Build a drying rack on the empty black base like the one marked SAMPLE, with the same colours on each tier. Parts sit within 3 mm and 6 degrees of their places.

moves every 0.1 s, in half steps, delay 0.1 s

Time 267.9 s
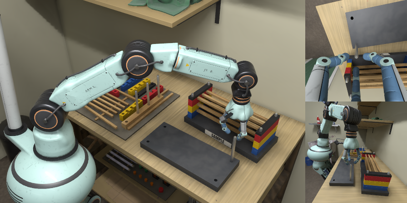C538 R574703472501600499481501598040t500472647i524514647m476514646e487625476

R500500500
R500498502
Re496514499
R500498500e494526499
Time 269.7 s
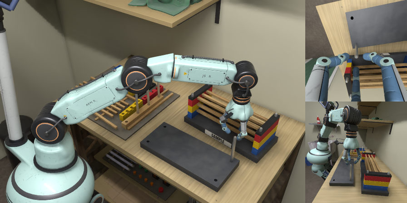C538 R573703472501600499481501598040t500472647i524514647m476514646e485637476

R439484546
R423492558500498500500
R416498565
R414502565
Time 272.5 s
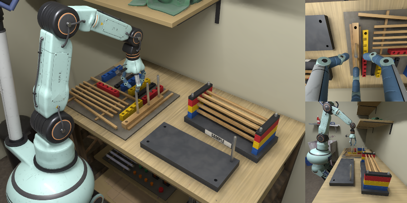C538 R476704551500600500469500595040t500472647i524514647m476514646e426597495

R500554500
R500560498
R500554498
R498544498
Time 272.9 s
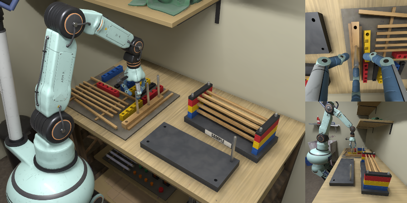C538 R476715551500600500469500595040t500472647i524514647m476514646e430600500

R498534500
R500528500
R500516500
hold
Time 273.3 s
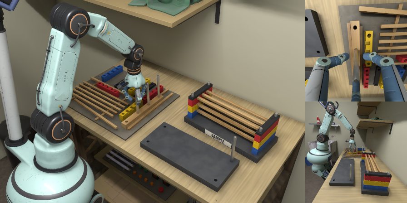C538 R476722551500600500469500595040t500472647i524514647m476514646e432601502

R500500500
Rt500506500i495497500m505497500
Rt500512500i489494500m510494500
Rt500512500i489494500m510494500
Rt500506500i495497500m505497500
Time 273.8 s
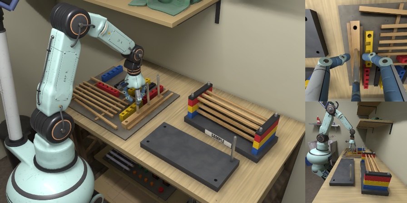C538 R476722551500600500469500595026t500480647i518511647m481511647e432601502

Rt500504498i494496497m506497497
Rt500503500i497498500m504498500
Rt500503499i496497498m503498499
Rt500505498i494496497m505497497
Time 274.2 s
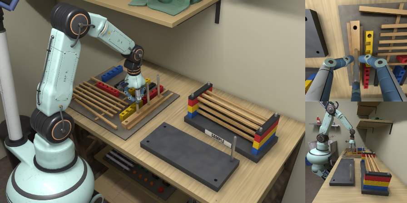C538 R476722551500600500469500595012t500486646i512507646m488507646e432601502

Rt500501501i500500501m501500501
Rt500501500i498499500m502499500
Rt500504498i494497497m506497497
Rt500506497i491495495m508495495
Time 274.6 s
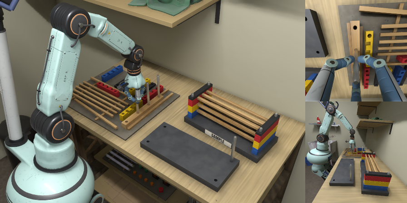C538 R476721551500600500469500595009t500487646i511506646m489506646e432601502

Rt500505497m507496496
hold
R500496500i493496496
R500478500
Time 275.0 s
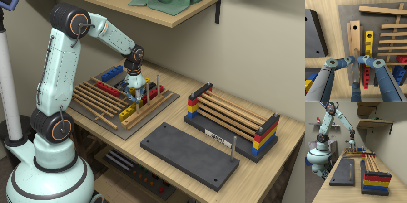C538 R476722551500600500469500595008t500488645i510506645m490506645e432601502

R500460500t500505498
R500454500
R500462500
R500476500
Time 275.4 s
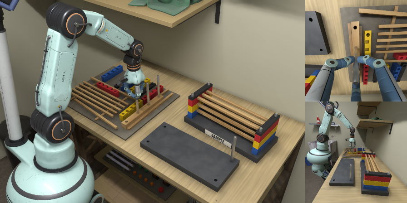C538 R476714551500600500469500595008t500488645i510506645m490506645e429599498

hold
R500500500
hold
R502500498
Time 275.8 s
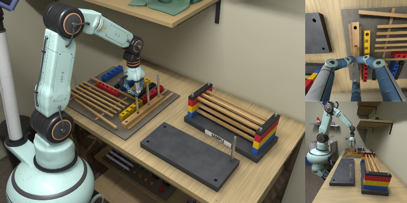C538 R476712551500600500469500595008t500488645i510506645m490506645e428599498

R514492482500502500500
R527486462
R545490440500504500500
R559496422500506500500
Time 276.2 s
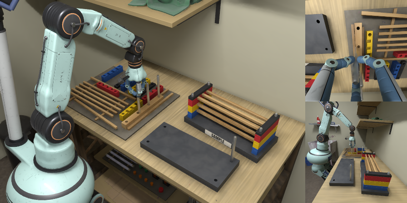C538 R480710545500600500470500595008t500488645i510506645m490506645e428598495

R566500415500506500500
R568502413498506500500
R568502415498506498500
R570502415498506498500
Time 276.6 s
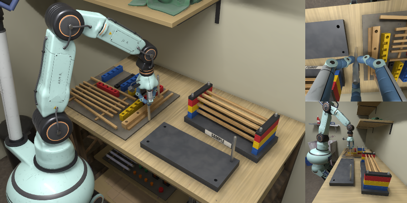C538 R494710527499600500474499597008t500488645i510506645m490506645e432598493

R570502415498506498500
R568502415498508500500
R570500415498508500500
R570500417498508498500
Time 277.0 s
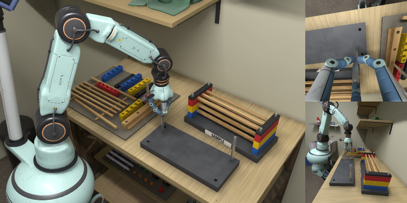C538 R511710506499600500480500598008t500488645i510506645m490506645e440601490

R570500417498508498500
R568498415498508498500
R568498415500508498500
R568498417500508498500
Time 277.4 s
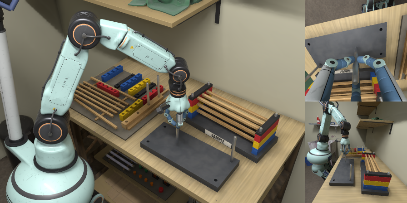C538 R524710489500600500485500599008t500488645i510506645m490506645e450605486

R570500415498508498500
R568500413498508500500
R568500413498508500500
R566502413498508498500
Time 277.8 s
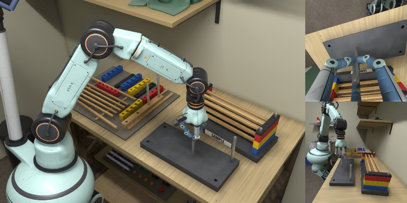C538 R539710471499600499491500600008t500488645i510506645m490506645e462612478

R562506416500508498500
R558508420500506498500
R545514440498504498500
R527518462
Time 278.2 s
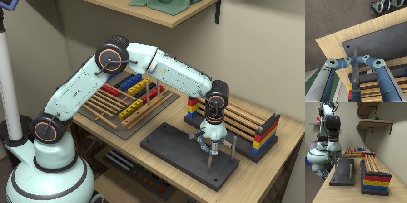C538 R553712451500600499497501600008t500488645i510506645m490506645e472621470

R512510482
hold
R500500500
R500500502500502500500
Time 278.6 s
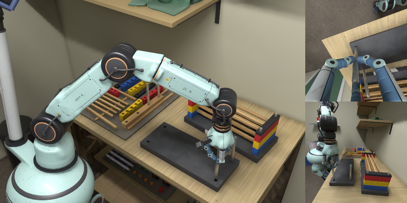C538 R554713449500600498497502600008t500488645i510506645m490506645e474622469

hold
hold
R502506500
R504510499
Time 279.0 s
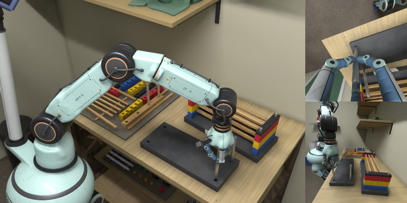C538 R554713449500600499498501600008t500488645i510506645m490506645e474623469

R502512500
R500512500
R500516500
R500518500
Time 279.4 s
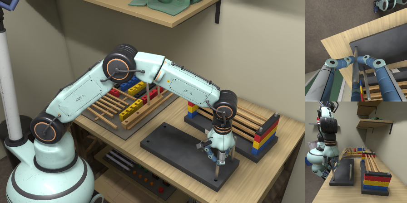C538 R555716449500600499498501600008t500488645i510506645m490506645e475624469

R500512500
hold
hold
R500510500
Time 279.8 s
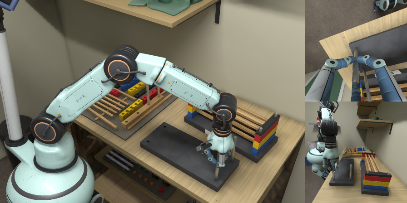C538 R555718449500600499498501600008t500488645i510506645m490506645e476624469

R500518500
R500520500
R500516500
R500512500
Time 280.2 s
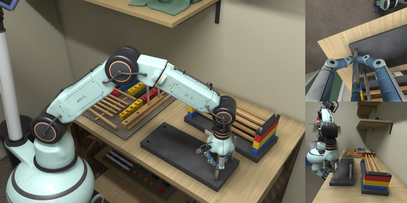C538 R555722449500600499498501600008t500488645i510506645m490506645e477626469

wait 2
Rt500503498i496498498m503498498
Rt500501500i499500500m501500500
Rt500498500i502501500m498501500
Rt500496500i504502500m496502500
Rt500491500i508505500m492504500
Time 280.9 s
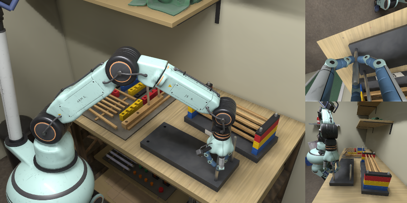C538 R555723449500600499498501600010t500487646i511506646m488507645e477626468

Rt500491501i508505501m492505501
Rm495504501
hold
R500488500t500494501i506503501m495503501
